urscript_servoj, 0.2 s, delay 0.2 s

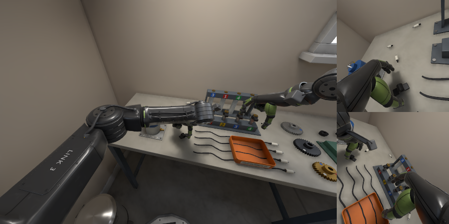R joints 118 91 -97 117 92 -73 12, 402 -389 1026, -1 0 -100, 96 26 -1, 79, tips 15 0 125, 23 94 126, 6 94 125, -10 40 66, -21 39 60. L joints 88 -11 -93 77 54 -101 110, 479 -126 897, 0 0 -100, -91 -42 0, 80, tips 15 1 124, 24 -94 125, 6 -95 125, -10 -40 66, -22 -40 59. Torso joints 362. Base. Head -6 40. Camera 106 -13 1340, 76 -8 -65, -10 -99 0
servoj([2.0621, 1.5965, -1.6876, 2.0441, 1.6065, -1.2820, 0.2048]) # right
rq_move(44) # right
set_thumb([0.015, 0.000, 0.125]) # right
set_index([0.023, 0.094, 0.126]) # right
set_middle([0.006, 0.094, 0.125]) # right
set_ring([-0.010, 0.040, 0.066]) # right
set_little([-0.021, 0.039, 0.060]) # right
servoj([1.5337, -0.1969, -1.6157, 1.3383, 0.9435, -1.7714, 1.9231]) # left
rq_move(41) # left
set_thumb([0.015, 0.001, 0.124]) # left
set_index([0.024, -0.094, 0.125]) # left
set_middle([0.006, -0.095, 0.125]) # left
set_ring([-0.010, -0.040, 0.066]) # left
set_little([-0.022, -0.040, 0.059]) # left
set_torso([0.362])
set_base([0.000, 0.000, 0.0000])
set_head([-0.1041, 0.6996])

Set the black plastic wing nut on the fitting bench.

rq_move(45) # right
set_little([-0.021, 0.039, 0.059]) # right
servoj([1.5451, -0.1881, -1.6047, 1.3314, 0.9481, -1.7712, 1.9029]) # left
rq_move(42) # left
set_index([0.024, -0.095, 0.125]) # left
set_little([-0.021, -0.039, 0.060]) # left
